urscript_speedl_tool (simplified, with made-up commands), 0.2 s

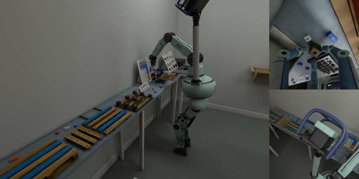R 236 594 1932, 4 98 -19, 98 -8 -17, 50, tips 0 -33 147, 29 17 147, -29 16 146. Base. Camera 1433, -1 37 93, 100 2 0

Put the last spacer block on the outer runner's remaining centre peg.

speedl(in_tool([0.012, -0.003, 0.054, 0.00, 0.00, 0.00]), a=5)
rq_move(165)
set_thumb([0.000, 0.000, 0.000])
set_index([0.000, 0.000, 0.000])
set_middle([0.000, 0.000, 0.000])
set_base([0.000, 0.000, 0.00])
